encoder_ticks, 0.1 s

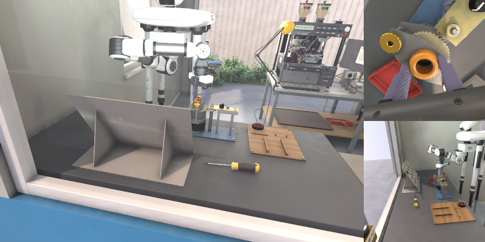R joints 26 108 -76 126 -68 90 139, 519 242 164, 0 0 -100, 60 80 0, 44. Torso joints 623. Base. Camera 1499 366 517, -89 -18 -43, -22 97 4
2342,3277,1179,3476,1278,3073,3625,44,623,0,0,2048

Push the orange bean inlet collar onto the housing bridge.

2343,3277,1179,3476,1278,3072,3628,59,623,0,0,2048
